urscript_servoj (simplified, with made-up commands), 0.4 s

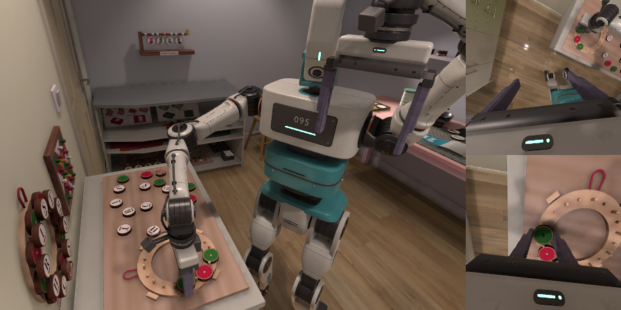R joints 77 17 -89 63 81 -81 78, 564 -110 47, 0 0 -100, -53 -85 0, 52. L joints 160 24 -130 74 -32 108 -144, 395 195 536, 0 0 -100, 0 -100 0, 128. Torso joints 395. Base. Camera 905 262 745, -72 -49 -49, -57 82 4
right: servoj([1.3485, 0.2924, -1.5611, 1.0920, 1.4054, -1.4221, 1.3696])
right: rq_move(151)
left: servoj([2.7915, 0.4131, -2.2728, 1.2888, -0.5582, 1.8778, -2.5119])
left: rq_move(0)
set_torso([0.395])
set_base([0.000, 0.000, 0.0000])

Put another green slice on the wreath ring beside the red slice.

right: servoj([1.3300, 0.2913, -1.5649, 1.0838, 1.3943, -1.4045, 1.3658])
right: rq_move(171)
left: servoj([2.7907, 0.4120, -2.2727, 1.2872, -0.5581, 1.8782, -2.5123])
